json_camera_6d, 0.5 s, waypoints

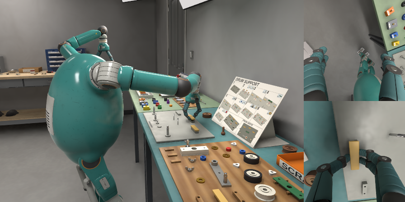R 236 94 1421, -5 97 22, -98 0 -19, 15, tips 0 -16 144, 12 16 146, -12 16 146. L -359 -288 1799, 1 97 26, 94 8 -33, 126, tips 0 75 145, 12 -74 147, -12 -74 147. Base. Camera 469, -2 -97 -24
{"right": {"position": [0.236, 0.094, 1.421], "rotation": [0.184, 0.225, -0.957, -0.982, -0.003, -0.190], "gripper": 0.015, "thumb": [0.000, -0.016, 0.144], "index": [0.012, 0.016, 0.146], "middle": [-0.012, 0.016, 0.146]}, "left": {"position": [-0.359, -0.288, 1.799], "rotation": [0.338, -0.243, 0.909, 0.941, 0.079, -0.329], "gripper": 0.126, "thumb": [0.000, 0.075, 0.145], "index": [0.012, -0.074, 0.147], "middle": [-0.012, -0.074, 0.147]}, "base": [0.000, 0.000, 0.000]}

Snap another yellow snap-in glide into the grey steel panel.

{"right": {"position": [0.236, 0.105, 1.424], "rotation": [0.184, 0.225, -0.957, -0.982, -0.003, -0.190], "gripper": 0.000, "thumb": [0.000, 0.019, 0.122], "index": [0.012, -0.017, 0.128], "middle": [-0.012, -0.016, 0.129]}, "left": {"position": [-0.359, -0.288, 1.799], "rotation": [0.338, -0.243, 0.909, 0.941, 0.079, -0.329], "gripper": 0.126, "thumb": [0.000, 0.075, 0.145], "index": [0.012, -0.074, 0.147], "middle": [-0.012, -0.074, 0.147]}, "base": [0.000, 0.000, 0.000]}
